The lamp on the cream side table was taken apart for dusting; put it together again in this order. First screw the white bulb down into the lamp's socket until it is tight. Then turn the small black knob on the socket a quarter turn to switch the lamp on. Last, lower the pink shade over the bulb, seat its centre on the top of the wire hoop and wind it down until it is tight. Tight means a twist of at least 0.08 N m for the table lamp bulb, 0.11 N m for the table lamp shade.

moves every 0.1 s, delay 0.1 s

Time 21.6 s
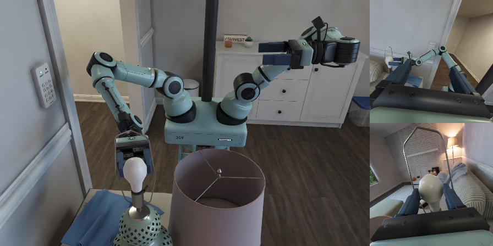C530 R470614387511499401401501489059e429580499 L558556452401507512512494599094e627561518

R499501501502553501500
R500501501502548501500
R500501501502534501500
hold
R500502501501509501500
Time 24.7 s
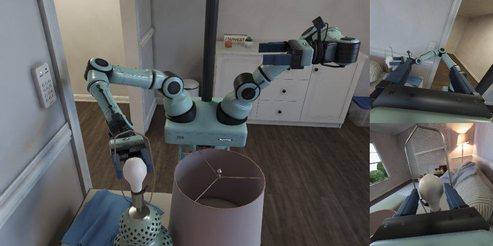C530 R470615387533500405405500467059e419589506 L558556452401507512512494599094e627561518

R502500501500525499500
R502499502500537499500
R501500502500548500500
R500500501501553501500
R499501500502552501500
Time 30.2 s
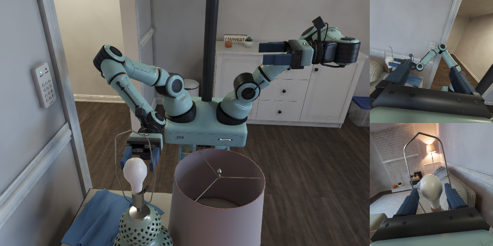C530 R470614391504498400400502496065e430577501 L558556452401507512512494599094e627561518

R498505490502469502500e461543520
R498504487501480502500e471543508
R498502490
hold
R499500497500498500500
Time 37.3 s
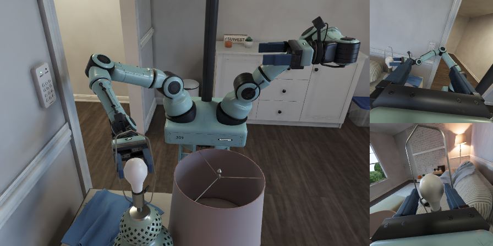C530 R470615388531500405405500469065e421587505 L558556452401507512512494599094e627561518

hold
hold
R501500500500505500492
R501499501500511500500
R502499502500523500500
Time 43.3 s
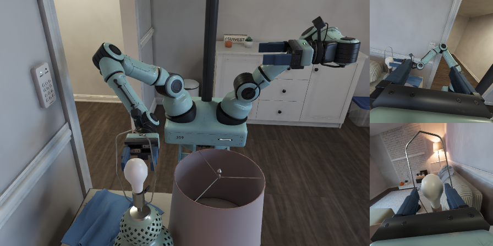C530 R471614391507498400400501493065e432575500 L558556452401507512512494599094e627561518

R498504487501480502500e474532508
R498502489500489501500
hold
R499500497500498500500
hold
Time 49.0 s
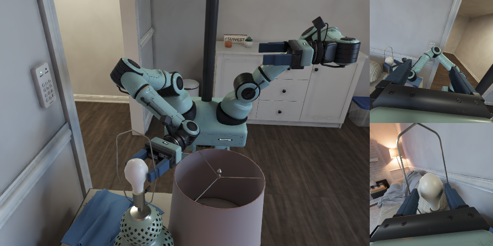C530 R472616388445500416416500555065e451582479 L558556452401507512512494599094e627561518

R502499512500475500500
R498498512500464500500
R495499508500456500500
R495500505500452500500
R496502500501453500500
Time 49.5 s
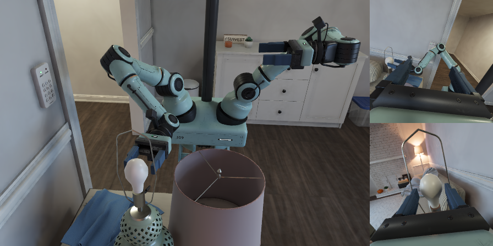C530 R471615391486498401401501514065e438573495 L558556452401507512512494599094e627561518

R497504495501457501500
R497504490502468502500e465524521
R498504488501479502500e473528509
R498502489e483523502
R499501493500495501500e491514500
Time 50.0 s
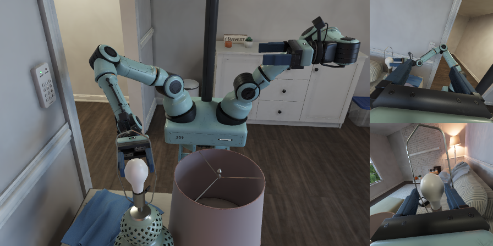C530 R471616389526500403403500474065e427578503 L558556452401507512512494599094e627561518

Re496506500
R500500499500499500500
R500500500
hold
R500500500500500500492
R501500500500504500500
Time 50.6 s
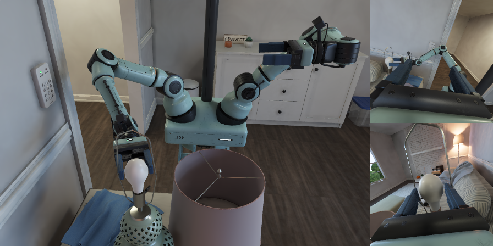C530 R471616387529500404404500471065e425581504 L558556452401507512512494599094e627561518

R502500501500510500500
R503499502500521500500
R502499503500531500500
R502499503500542500500
R501500502500551500500
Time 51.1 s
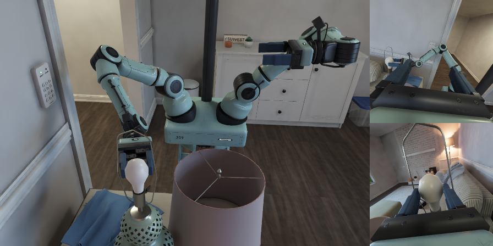C530 R471616387513499401401501487059e431577500 L558556452401507512512494599094e627561518

R501500501501553501500
R501501500502550501500
R501501501502539501500
hold
hold
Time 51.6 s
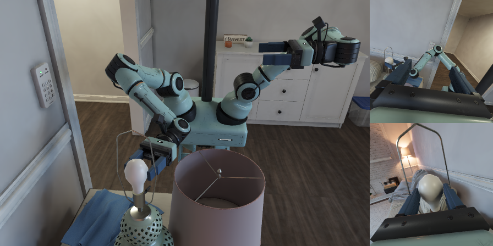C530 R471615387448500414414501552059e451582479 L558556452401507512512494599094e627561518

hold
hold
hold
R501501501500500500506
R502501502
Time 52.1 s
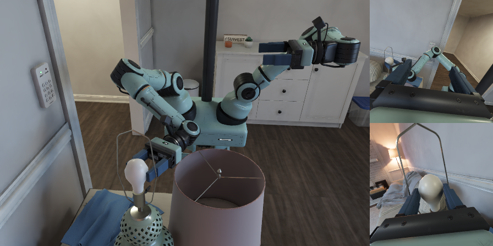C530 R471616387443500418418501557061e452583478 L558556452401507512512494599094e627561518

R503500505500499500500
R505499508500494500500
R505499511500487500500
R502499512500475500500
R498499511500464500500
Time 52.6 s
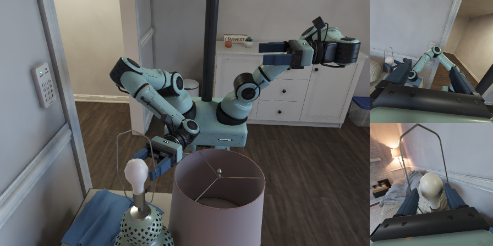C530 R473616390449500414414500551065e448580482 L558556452401507512512494599094e627561518

R495499508500455500500
R494500505500450500500
R495502500501452501500
R496504495502457501500
R497505490502469502500e464526520
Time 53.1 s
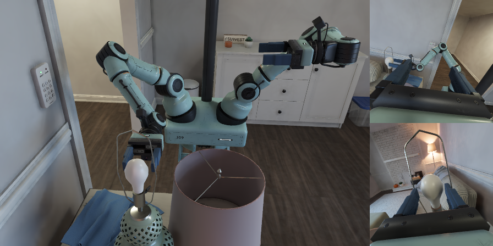C530 R472615391505498400400501495065e432574501 L558556452401507512512494599094e627561518

R498504487501480502500e472530509
hold
R499500493500495501500
R500500497500498500500
hold
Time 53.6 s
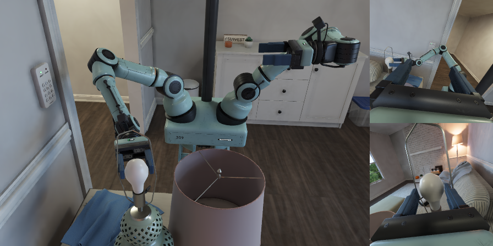C530 R471616388528500404404500472065e425581504 L558556452401507512512494599094e627561518

R500500500
hold
R500500500500501500492
R501500500500505500500
R502500500500511500500
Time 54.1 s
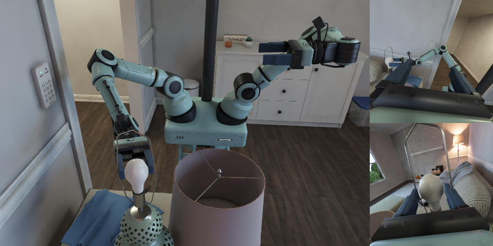C530 R471616388527500404404500473059e425581503 L558556452401507512512494599094e627561518

R503500501500522500500e530476483
R503500502500535500500e543475472
R502500502500547500500
R501500502501554500500
R500501501501554501500
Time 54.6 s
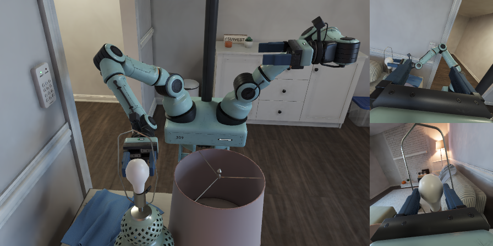C530 R471616387491499400400502509059e439576492 L558556452401507512512494599094e627561518

R500501501502548501500
R500502501502535501500
hold
hold
hold
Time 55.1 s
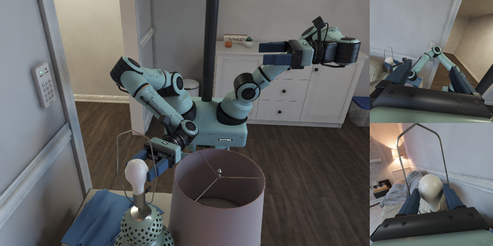C530 R471616388443500418418501557059e453582478 L558556452401507512512494599094e627561518

hold
hold
R502501502501500500506
R503501504501498500500
R505500508500494500500
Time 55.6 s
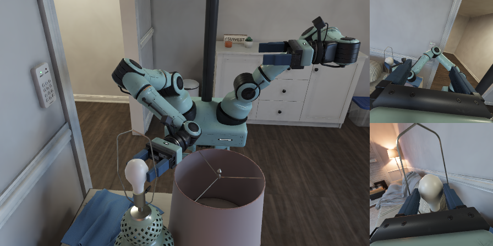C530 R471616388442500418418500558065e453582478 L558556452401507512512494599094e627561518

R506499511500487500500
R503499512499475500500
R499498511499464500500
R494499508500455500500
R493501505500451500500
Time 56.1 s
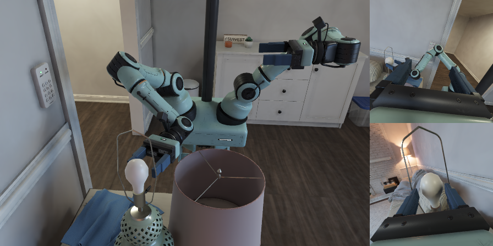C530 R473615391466499406406501534065e443575489 L558556452401507512512494599094e627561518

R495502500501453501500
R497504495502457501500
R498504490502467502500e466520521
R498504488502478502500e473525509
R498503490e482521503
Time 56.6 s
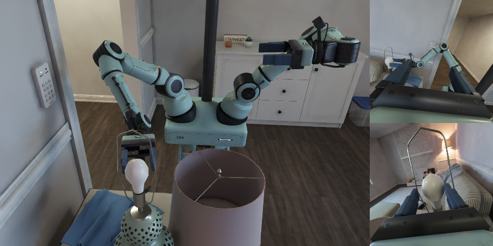C530 R472615390521499402402501479065e429577503 L558556452401507512512494599094e627561518

Re491513500
hold
hold
hold
hold
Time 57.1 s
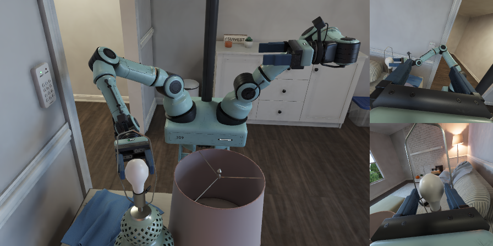C530 R471616388527500404404500473065e426580503 L558556452401507512512494599094e627561518

R500500499500500500497
R500500500500501500496
R501500500500506500497e505496496
R501500501500513500500
R502500501499524500497
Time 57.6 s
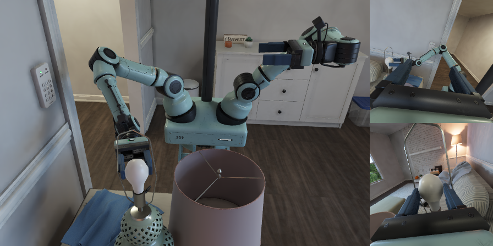C530 R471616387523500403403500477059e427579502 L558556452401507512512494599094e627561518

R502500501500533500500
R501501501500540500500
R501501501501543500496
R501501501501541501508
R501501501501537501500
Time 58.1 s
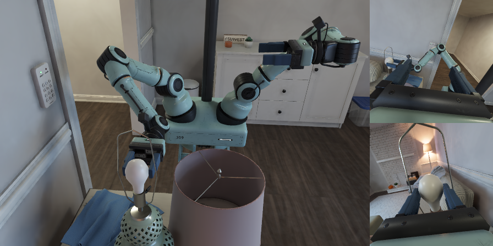C530 R471616387475499403403501525059e441577489 L558556452401507512512494599094e627561518

R501501501501531501500
R501501501501526500500
R501502501501520500500
R501502501501514500500
hold
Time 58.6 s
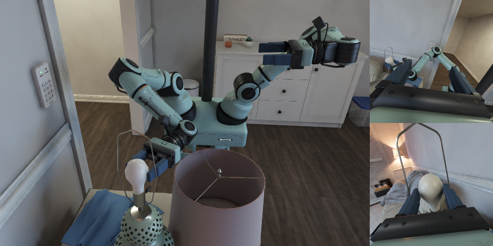C530 R471616388444499417417500556059e452583478 L558556452401507512512494599094e627561518

R501502501501504500500
hold
hold
hold
R500500500500500500500
hold
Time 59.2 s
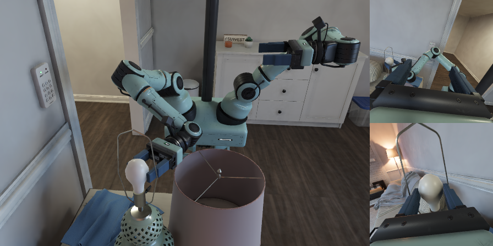C530 R471616388441500419419500559059e453584477 L558556452401507512512494599094e627561518

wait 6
R500500500500500500510
R500500500500500500505
hold
hold
hold
